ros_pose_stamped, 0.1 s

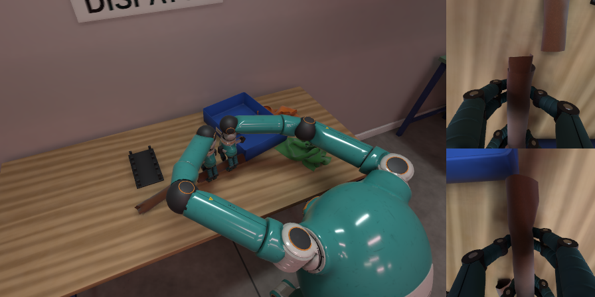R 554 111 64, 4 -1 -100, -100 -1 -4, 21, tips 0 -18 145, 12 20 147, -12 21 147. L 553 213 64, 3 0 -100, 100 1 3, 19, tips 0 17 144, 12 -19 147, -12 -20 147. Base. Camera -77 572 977, 57 -40 -72, -56 -83 1
right_pose: {position: {x: 0.5538, y: 0.1107, z: 0.0642}, orientation: {x: -0.711, y: 0.703, z: -0.017, w: 0.009}}
right_gripper: {position: 0.0211}
right_thumb: {thumb_x: 0.0000, thumb_y: -0.0178, thumb_z: 0.1446}
right_index: {index_x: 0.0115, index_y: 0.0195, index_z: 0.1467}
right_middle: {middle_x: -0.0115, middle_y: 0.0212, middle_z: 0.1469}
left_pose: {position: {x: 0.5525, y: 0.2129, z: 0.0642}, orientation: {x: 0.704, y: 0.710, z: 0.009, w: 0.011}}
left_gripper: {position: 0.0193}
left_thumb: {thumb_x: 0.0000, thumb_y: 0.0167, thumb_z: 0.1441}
left_index: {index_x: 0.0115, index_y: -0.0193, index_z: 0.1468}
left_middle: {middle_x: -0.0115, middle_y: -0.0202, middle_z: 0.1467}
base: {forward: 0.0000, left: 0.0000, turn_left: 0.000}

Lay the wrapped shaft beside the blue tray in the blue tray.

right_pose: {position: {x: 0.5490, y: 0.1102, z: 0.0794}, orientation: {x: -0.709, y: 0.705, z: -0.022, w: 0.017}}
right_gripper: {position: 0.0062}
right_thumb: {thumb_x: 0.0000, thumb_y: 0.0129, thumb_z: 0.1284}
right_index: {index_x: 0.0115, index_y: -0.0069, index_z: 0.1349}
right_middle: {middle_x: -0.0115, middle_y: -0.0073, middle_z: 0.1349}
left_pose: {position: {x: 0.5478, y: 0.2124, z: 0.0804}, orientation: {x: 0.701, y: 0.713, z: 0.016, w: 0.017}}
left_gripper: {position: 0.0043}
left_thumb: {thumb_x: 0.0000, thumb_y: -0.0121, thumb_z: 0.1289}
left_index: {index_x: 0.0115, index_y: 0.0075, index_z: 0.1350}
left_middle: {middle_x: -0.0115, middle_y: 0.0072, middle_z: 0.1350}
base: {forward: 0.0000, left: -0.0001, turn_left: 0.000}
